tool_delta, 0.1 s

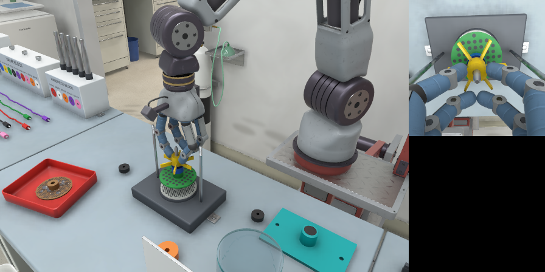R -48 383 550, 0 100 1, -78 0 63, 19, tips 19 -17 147, 18 18 147, -18 7 144, -18 -9 144. Base. Camera 511, 0 53 85, 100 0 0

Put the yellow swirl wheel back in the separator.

R500500505500500500486t500501499i500499500 B500500500
